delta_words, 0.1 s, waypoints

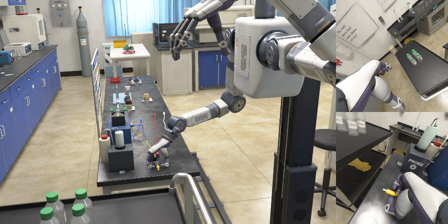R -71 729 1372, 5 93 -35, -99 0 -14, 12, tips 18 28 106, 18 66 108, 6 43 74, -10 40 66, -21 39 59. L 72 120 790, 0 100 0, 99 0 13, 96, tips 15 12 123, 21 -106 124, 4 -106 125, -13 -107 122, -28 -104 102. Base. Camera 725, -1 32 95, 100 3 0

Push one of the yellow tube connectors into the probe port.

R down 1 tipaway 0 close 2t500503500i500497500m500500499r500500499l499500500 L right 1 down 1 near 1 B500500500
